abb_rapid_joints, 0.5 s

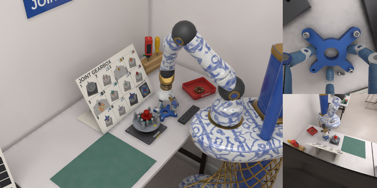R joints 10 36 -39 135 57 26 -79, 284 -226 12, 0 0 -100, 95 -32 0, 64, tips 0 -40 146, 39 23 147, -30 18 147. Torso joints 580. Base. Camera 662 1025 1148, -16 -77 -62, -98 20 0
MoveAbsJ [10.2,35.8,-39.0,135.4,56.8,26.1,-78.6], vmax, fine, tool0;
g_MoveTo 64.1;
Set_thumb [0.0,-39.6,146.5];
Set_index [39.3,22.7,146.7];
Set_middle [-30.4,17.6,146.7];
Set_torso [580.4];
Set_base [0.0,0.0,0.0];

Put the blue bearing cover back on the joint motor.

MoveAbsJ [10.0,36.3,-39.0,135.3,56.7,26.1,-78.3], vmax, fine, tool0;
g_MoveTo 58.1;
Set_thumb [0.0,-39.6,146.4];
Set_index [39.1,22.4,147.2];
Set_middle [-23.4,13.4,146.7];
